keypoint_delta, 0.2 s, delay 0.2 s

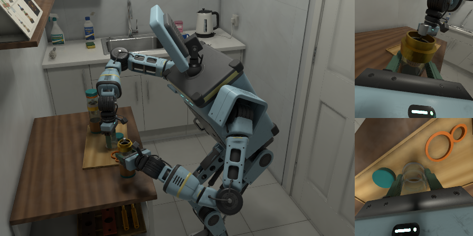R -339 902 1448, 0 100 -1, -15 -1 -99, 58. L -243 832 1247, -65 15 74, 75 1 66, 58. Base. Camera 939, -1 47 88, 100 2 0

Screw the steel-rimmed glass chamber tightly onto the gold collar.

R500476498492501489509500510 L500503500493504494509503508
